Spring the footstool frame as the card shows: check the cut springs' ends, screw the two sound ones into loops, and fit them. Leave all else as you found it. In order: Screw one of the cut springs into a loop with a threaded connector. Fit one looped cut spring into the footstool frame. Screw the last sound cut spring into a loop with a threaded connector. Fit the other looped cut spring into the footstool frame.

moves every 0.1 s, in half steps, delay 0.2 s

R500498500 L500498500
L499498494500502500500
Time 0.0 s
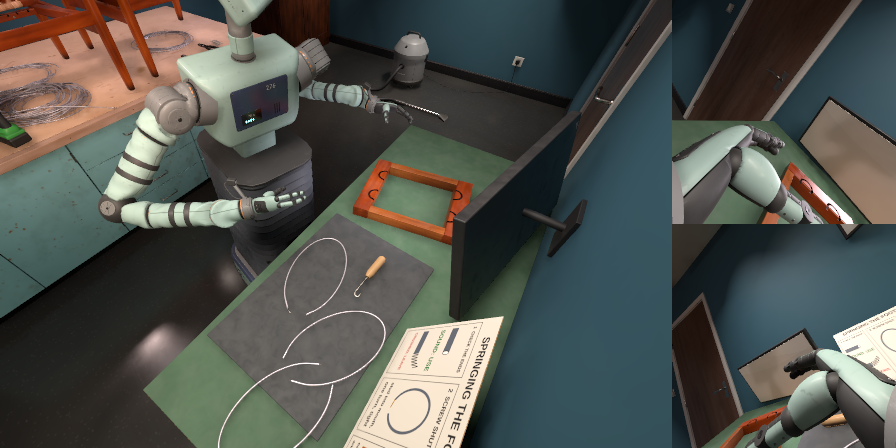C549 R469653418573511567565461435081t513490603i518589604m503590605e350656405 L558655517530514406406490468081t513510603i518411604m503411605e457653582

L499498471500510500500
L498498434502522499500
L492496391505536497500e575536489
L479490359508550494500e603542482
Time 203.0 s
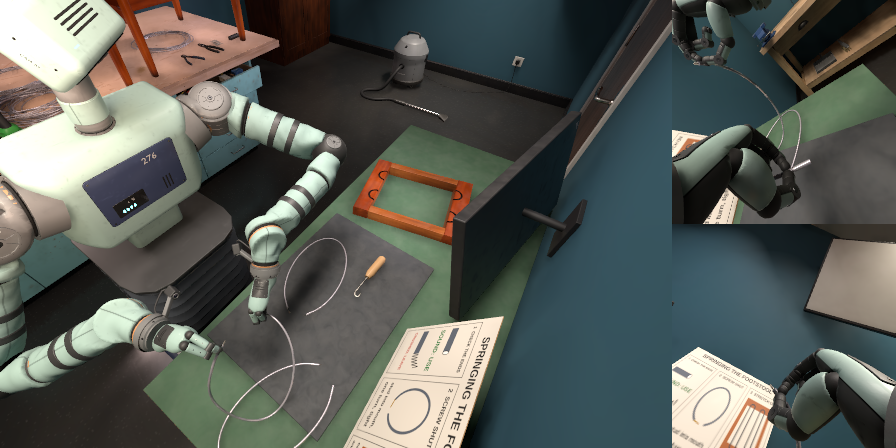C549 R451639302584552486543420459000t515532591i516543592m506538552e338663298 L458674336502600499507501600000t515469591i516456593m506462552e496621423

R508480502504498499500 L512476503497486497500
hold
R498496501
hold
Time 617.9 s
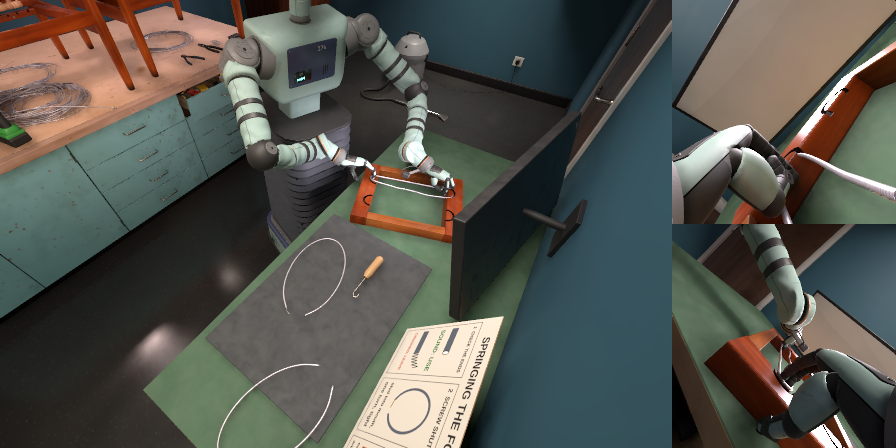C549 R528696485545589486586454480049t513510605i518571605m504572605e447638441 L602697465541586469431551551000t518463567i516467601m505463562e580648560

R482522506497498487500i500469492m498477495
R482522506497498487500
R482520508500498492500m497476495
hold
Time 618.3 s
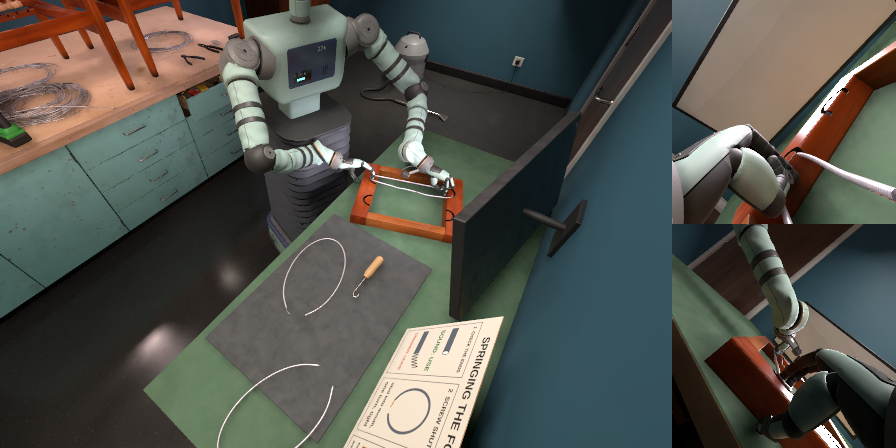C549 R529697484557581483579441483049t513510605i518570605m504572605e444643443 L602697465541586469431551551000t518463567i516467601m505463562e580649560

hold
Ri501469492m499475495
Rm499475494
Rt500499500m499474494
Ri501468491
Rm499473494
hold
Rm500473493
hold
Ri501468491m500472493
hold
R482516506
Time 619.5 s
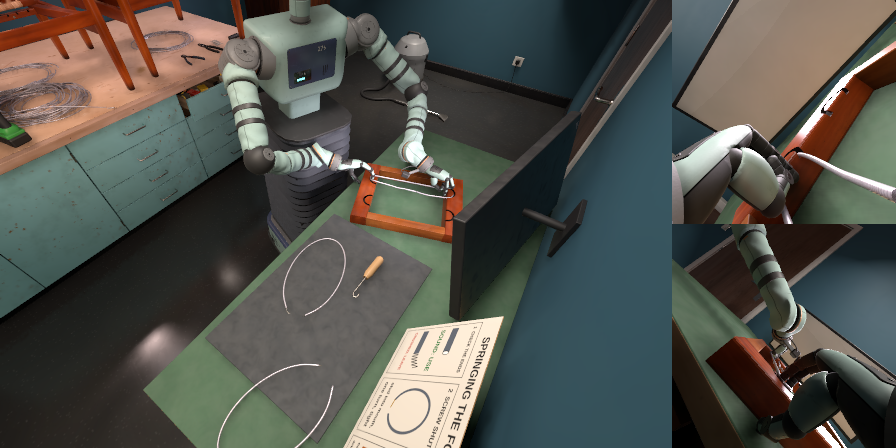C549 R529697485558579483578439483048t513509605i518570605m504571605e443644443 L602697465541586469431551551000t518463567i516467601m505463562e580649560

Rm499471492
hold
hold
Rm500471492
hold
hold
hold
Rm500471491
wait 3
R482516506i500470491
R485518504 L513500497
R486518505
R486520505 L511500497
R489522503 L509500498
hold
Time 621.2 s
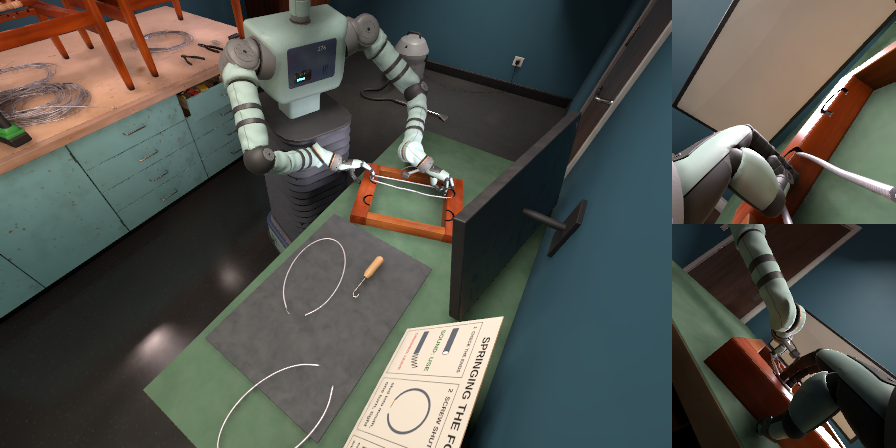C549 R529697484559579483577439483047t513509605i518568605m504570605e443644444 L601697465541586469431551551000t518463567i516466602m505463562e580649560

hold
Ri501472492
Ri501473492
Rm499473492
R486524505i500473493
hold
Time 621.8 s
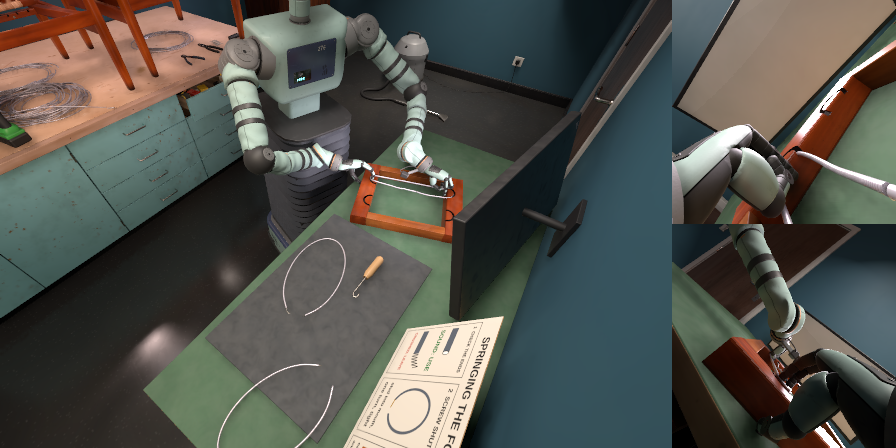C549 R529697484559579483577438483046t513509605i518567605m504568605e443644444 L601698465541586469431551551000t518463567i515464603m505463562e579649560

Ri500474493m499474493
hold
hold
Ri501474494
Ri501475494
hold
Ri502475494 Li495464504
Rm500474494
Ri502476494
L514498495
Le506492493
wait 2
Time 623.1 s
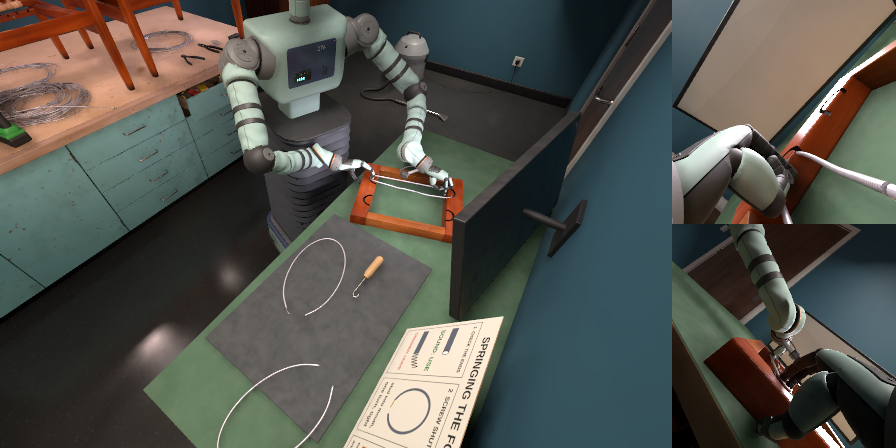C549 R529697485559579483577438483047t513509605i518568605m503569605e443644444 L601698465541586469431551551000t518463567i515464603m505463562e579649560

Ri502477495
Rm500474494
hold
hold
Rm499474494
Ri502477495
Ri502478495
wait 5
Ri502479495
Rm499475494
hold
hold
Ri502479495
hold
hold
Ri502480495
hold
hold
L511498497
L509498498
L507498498
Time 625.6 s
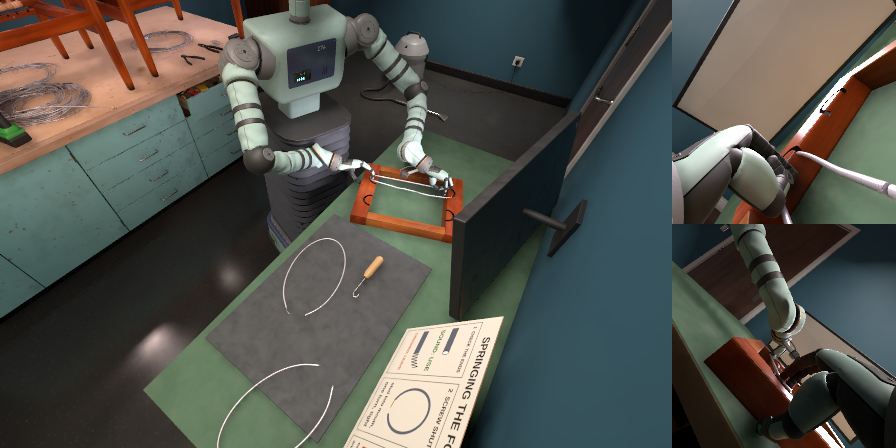C549 R529697484559579483577438483047t513509605i518569605m503570605e443644444 L601698465541586469431551551000t518463567i515464603m505463562e580648560

L502496499
L491484502500498498500
L476466506i496468503
Ri502481496 L455448516500502500500
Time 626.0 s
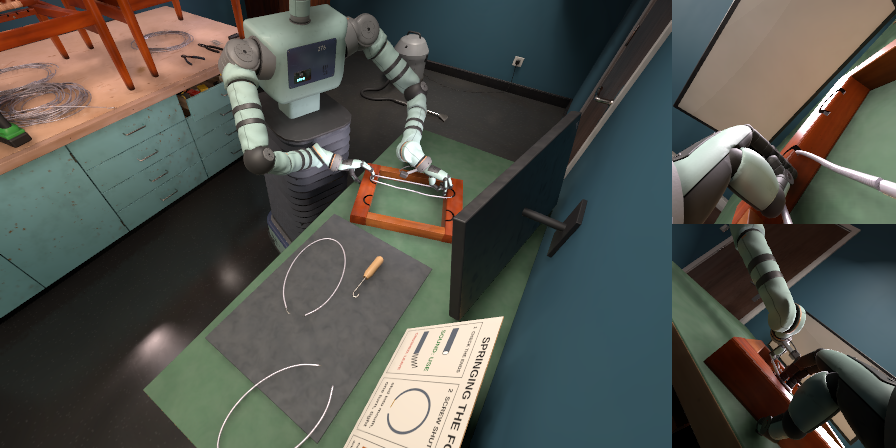C549 R529697484559579483577438483047t513509605i518568605m503569605e443644444 L600698465541586470430551551000t518463567i515460604m505463562e580649560

L439440522501508502500i498487500e506496524
L433458523505518503500i502515499e513486524
L435480521509528504500i503522498
Ri502482497m499476495 L438490518509530506500i503521497
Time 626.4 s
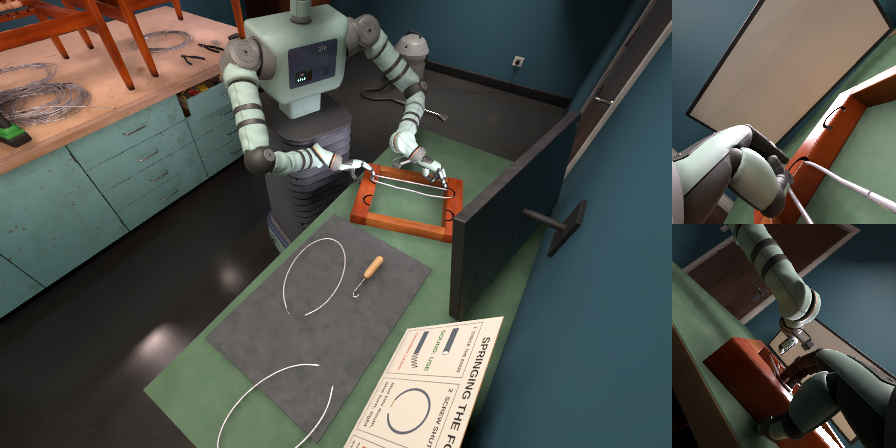C549 R529697484559579483577438483046t513509605i518568605m503569605e443644444 L591688468539587469431550552001t518463567i511434608m505463562e580649565

L438494518510532509500i502512497
L438492518510532509500i501506498
Ri502482497m499476495 L438492518509532506500e522472511
L440492518509532506500i500501500
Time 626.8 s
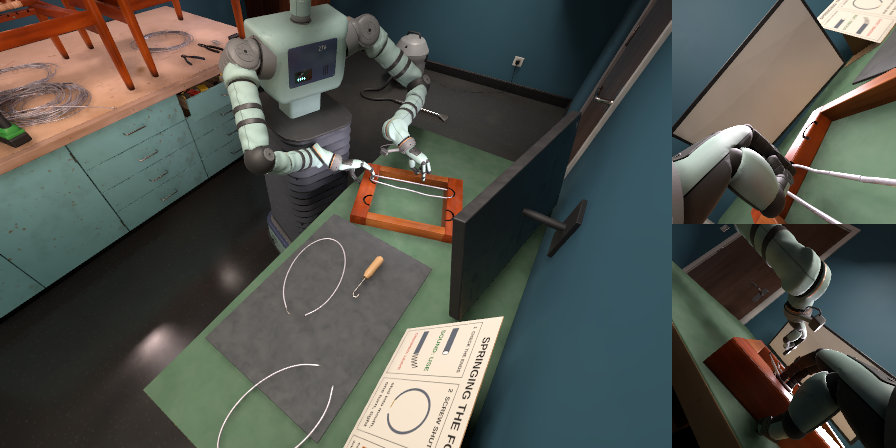C549 R529697484559579483577438483047t513509605i518568605m503569605e443644444 L575685473527591468444542572000t518463567i514459605m505463562e584644571

L440494518511532507500
Ri503482497 L443498515509532506500
L446504512509532504500
L446506512510532502500
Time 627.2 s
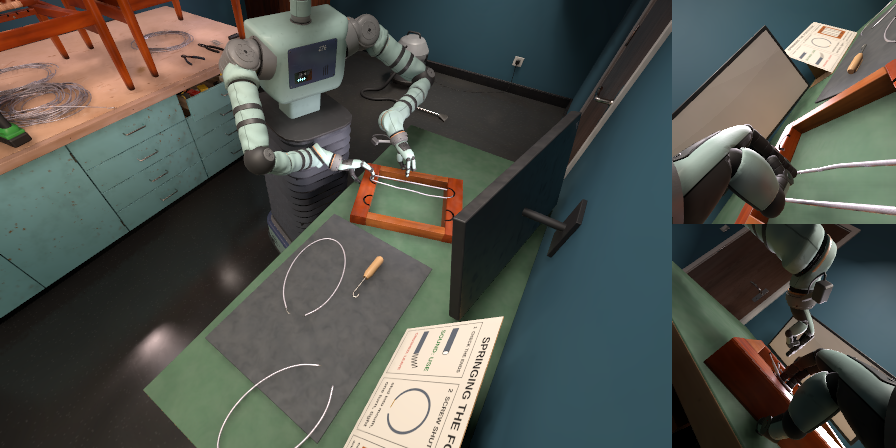C549 R529697485559579483577438483047t513509605i517568605m503569605e443644444 L564685477516593468459536584000t518463567i515460605m505463562e587640572

Rm500476496 L448506512507530504500
L448506510507530504500e511480488
Ri503483498 L450508511508530502500e510480484
Ri502483497 L461516507504528501500
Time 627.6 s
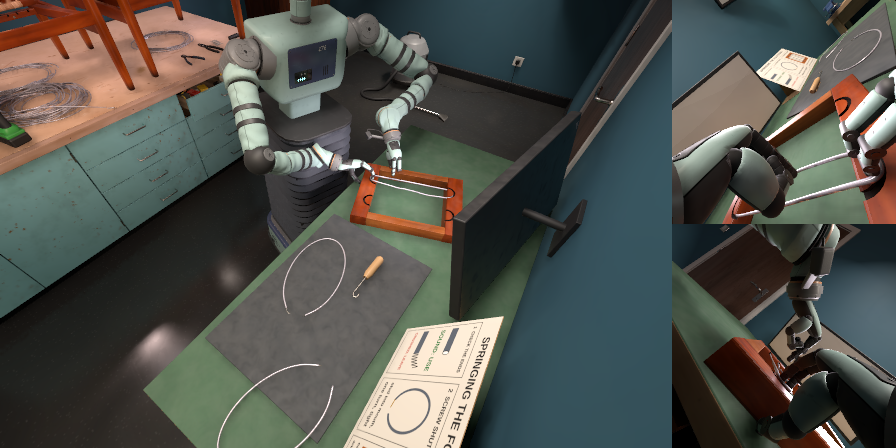C549 R529697485559579483577438484047t513509605i518568605m503569605e443644444 L552686480507596471479529593000t518463567i515460605m505463562e589637572

L472522504502524500500
Rm499475495 L483520504
L493514502
L496506501
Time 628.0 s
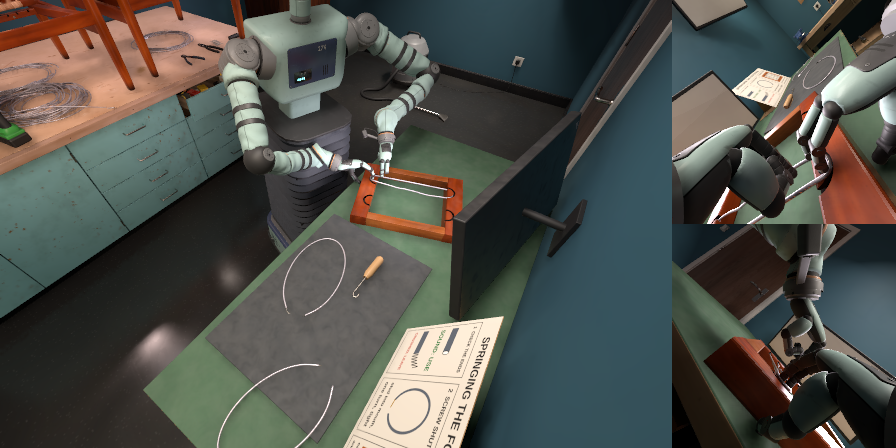C549 R529697484559578482577438483048t513509605i518569605m504570605e443644444 L543690481501596474499526596000t518463567i515460605m505463562e590634569

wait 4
L498498500
hold
hold
L498498500500502500500
hold
